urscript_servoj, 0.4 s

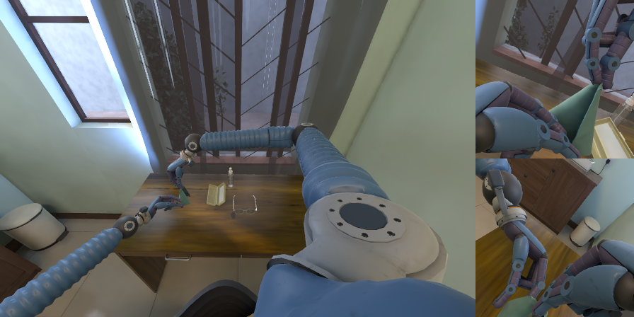R joints 70 61 -80 109 91 -51 -1, 652 -250 197, -17 11 -98, 67 75 -3, 0, tips 16 33 144, 15 46 143, 7 37 67, -9 35 58. L joints 56 25 -86 92 98 -10 36, 634 -216 106, -37 -85 -36, -92 40 1, 6, tips 17 -27 144, 15 -60 142, 6 -35 82, -9 -32 71. Torso joints 452. Camera 61 -65 766, 58 -57 -59, -70 -72 0
servoj([1.2298, 1.0623, -1.4047, 1.9038, 1.5799, -0.8839, -0.0202]) # right
rq_move(255) # right
set_thumb([0.016, 0.033, 0.144]) # right
set_index([0.015, 0.046, 0.143]) # right
set_middle([0.007, 0.037, 0.067]) # right
set_ring([-0.009, 0.035, 0.058]) # right
servoj([0.9747, 0.4385, -1.4958, 1.5993, 1.7104, -0.1719, 0.6253]) # left
rq_move(243) # left
set_thumb([0.017, -0.027, 0.144]) # left
set_index([0.015, -0.060, 0.142]) # left
set_middle([0.006, -0.035, 0.082]) # left
set_ring([-0.009, -0.032, 0.071]) # left
set_torso([0.452])

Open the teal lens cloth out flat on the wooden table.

set_thumb([0.016, 0.051, 0.142]) # right
set_index([0.018, 0.030, 0.135]) # right
servoj([0.9189, 0.4143, -1.4109, 1.5764, 1.7868, -0.2604, 0.4844]) # left
set_thumb([0.016, -0.023, 0.142]) # left
set_middle([0.007, -0.034, 0.082]) # left
